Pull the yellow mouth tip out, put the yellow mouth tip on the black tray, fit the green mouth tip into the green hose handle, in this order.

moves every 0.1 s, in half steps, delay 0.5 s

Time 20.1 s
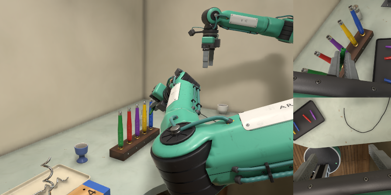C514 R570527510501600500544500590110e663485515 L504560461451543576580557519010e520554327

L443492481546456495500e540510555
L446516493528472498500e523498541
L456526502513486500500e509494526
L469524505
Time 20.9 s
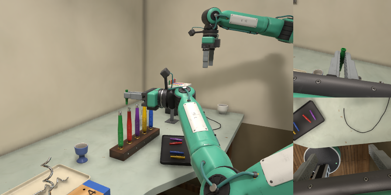C514 R570527510501600500544500590110e663485515 L479548452406500535535502594010e541573343

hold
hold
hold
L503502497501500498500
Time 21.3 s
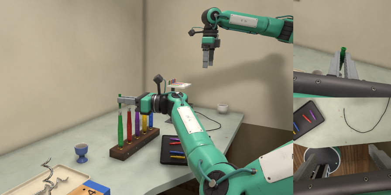C514 R570527510501600500544500590110e663485515 L474552453406500533533500594010e541572345

L501506498
L502508501
L503510500498500499500
L501514498
L500516497
L501516496
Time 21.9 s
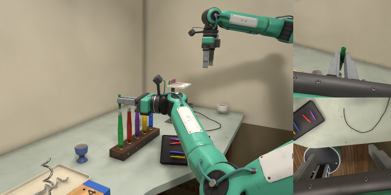C514 R570527510501600500544500590110e663485515 L474553453406500533533500594010e542572345

L501520496
L501526498
L501526498
L501524498
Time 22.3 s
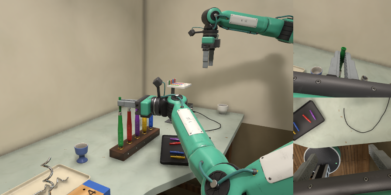C514 R570527510501600500544500590110e663485515 L474556454406501533533500594010e543573345

L500524497
L501516498
hold
hold
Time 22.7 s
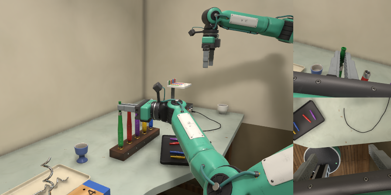C514 R571527510501600500544500590110e663485515 L474559454406500533533500594010e544574345

hold
L501512498
L501506498
L501500498
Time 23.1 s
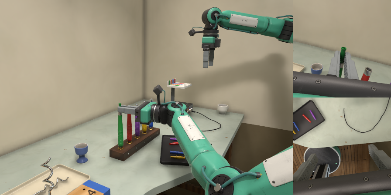C514 R571527510500600500544500590110e663485515 L474561454406499533533500594010e544574345

L501496498
hold
L501494498
hold
hold
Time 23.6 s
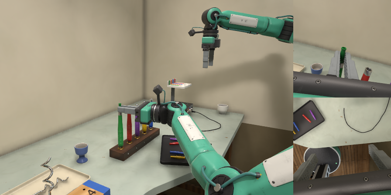C514 R570527510501600500544500590110e663485515 L474561454406500533533500594010e544575345

L501494498502500501522
hold
hold
hold
L504498495
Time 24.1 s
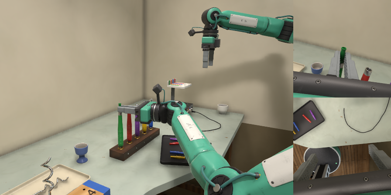C514 R570527510501600500544500590110e663485515 L474561454406501533533500594010e544575345

L509498492e497498497
L520496488500500500503
L534492484
L554486480500500500503
L569472475
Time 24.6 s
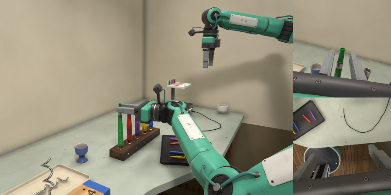C514 R570527510501600500544500590110e663485515 L474561454406500533533500594032e544575345

L570464473e513516488
L563462475e508510491
L547468479
L531478485
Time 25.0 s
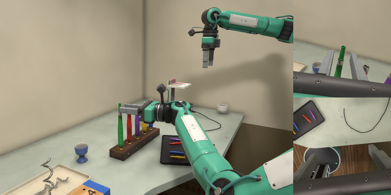C514 R570527510501600500544500590110e663485515 L480560451406501533533500594038e546577342

L518486491500500500503
hold
hold
hold
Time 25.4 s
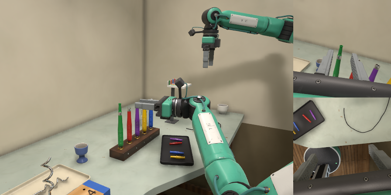C514 R571527510501600500544500590110e663485515 L493553447406501533533500594038e548580339

hold
hold
hold
hold
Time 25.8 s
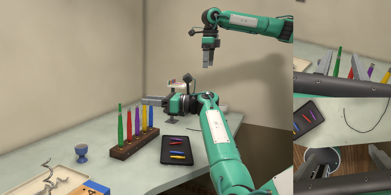C514 R570527510501600500544500590110e663485515 L498551445406501533534500594041e549581339

hold
hold
hold
hold
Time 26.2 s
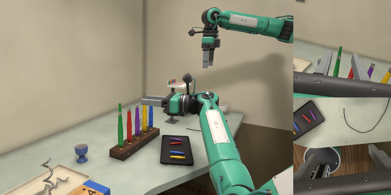C514 R570527510501600500544500590110e663485515 L498551445406501533533500594041e549581339

hold
hold
hold
hold
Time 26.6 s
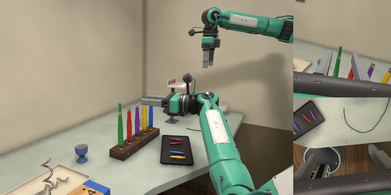C514 R570527510501600500544500590110e663485515 L498551445406501533533500594041e549581339

done
